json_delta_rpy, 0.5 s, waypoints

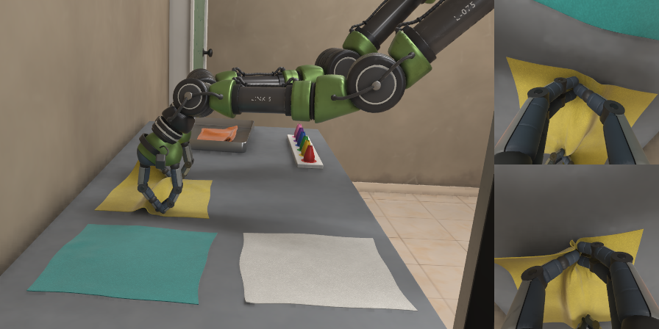R 721 -114 14, -1 0 -100, -100 5 1, 0, tips 0 -5 140, 12 9 144, -12 6 144. L 726 84 18, -1 0 -100, 100 5 -1, 0, tips 0 4 146, 12 -5 147, -12 -6 147. Base. Camera 600 1062 397, -5 -96 -28, -100 4 5

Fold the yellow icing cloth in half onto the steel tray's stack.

{"right": {"position": {"x": 1.3, "y": -0.1, "z": -0.9}, "rotation": {"roll": 0.0, "pitch": 0.1, "yaw": 0.0}, "thumb": {"thumb_x": 0.0, "thumb_y": 17.0, "thumb_z": -10.1}, "index": {"index_x": 0.0, "index_y": -17.6, "index_z": -8.1}, "middle": {"middle_x": 0.0, "middle_y": -15.4, "middle_z": -7.3}}, "left": {"position": {"x": -1.0, "y": -0.1, "z": -4.0}, "rotation": {"roll": 0.0, "pitch": 0.3, "yaw": 0.0}, "thumb": {"thumb_x": 0.0, "thumb_y": -27.4, "thumb_z": -19.2}, "index": {"index_x": 0.0, "index_y": 23.7, "index_z": -13.5}, "middle": {"middle_x": 0.0, "middle_y": 25.4, "middle_z": -13.4}}}
